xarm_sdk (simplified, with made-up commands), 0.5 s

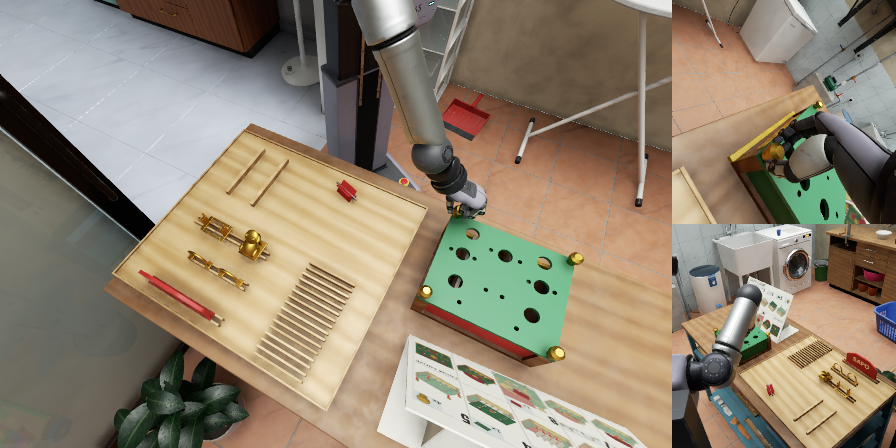R 532 -171 118, 0 1 -100, 71 71 1, 19, tips 11 22 105, 20 53 105, 5 53 104, -9 34 50. Base. Camera 725 -580 748, -43 23 -88, 51 86 -3
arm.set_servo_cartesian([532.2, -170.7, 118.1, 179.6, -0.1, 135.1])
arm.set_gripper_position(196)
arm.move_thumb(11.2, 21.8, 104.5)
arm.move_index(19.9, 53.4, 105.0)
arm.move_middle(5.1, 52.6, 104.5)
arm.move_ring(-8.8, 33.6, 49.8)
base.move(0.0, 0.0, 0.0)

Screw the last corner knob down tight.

arm.set_servo_cartesian([531.5, -170.9, 119.5, 180.5, -0.1, 66.4])
arm.set_gripper_position(34)
arm.move_thumb(14.4, 35.4, 101.0)
arm.move_index(19.2, 49.9, 104.0)
arm.move_middle(5.0, 49.2, 103.0)
arm.move_ring(-8.8, 35.4, 46.9)
base.move(0.1, 0.1, 0.0)
